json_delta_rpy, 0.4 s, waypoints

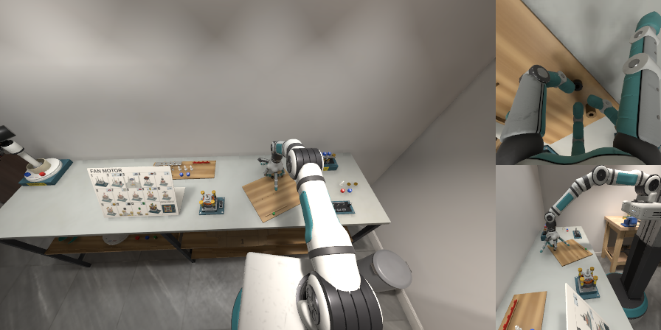R 732 112 886, 0 0 -100, 45 -89 0, 29, tips 0 -22 132, 109 -35 133, 14 18 133, -13 18 132, -113 -37 129. Base. Camera 21 197 1808, 64 8 -76, 12 -99 0

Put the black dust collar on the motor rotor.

{"arm": {"position": {"x": -1.7, "y": 2.8, "z": -22.4}, "grip": 0.19, "thumb": {"thumb_x": 0.0, "thumb_y": 0.3, "thumb_z": -0.1}, "index": {"index_x": 4.0, "index_y": -1.2, "index_z": -4.0}, "middle": {"middle_x": -0.5, "middle_y": -0.4, "middle_z": -0.1}, "ring": {"ring_x": 0.4, "ring_y": 0.1, "ring_z": -0.1}, "little": {"little_x": 0.3, "little_y": 0.6, "little_z": 0.1}}, "base": {"forward": 0.2, "left": 0.0, "turn_left": 0.0}}
